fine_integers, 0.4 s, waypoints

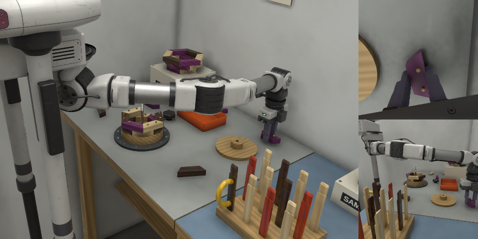R 885 -177 882, 0 0 -100, 99 11 0, 25. Base. Camera -135 -939 1587, 55 69 -47, 80 -60 5
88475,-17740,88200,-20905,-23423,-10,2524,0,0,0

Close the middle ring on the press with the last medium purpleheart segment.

83769,-13070,93130,-20027,-24172,-138,0,5,0,0
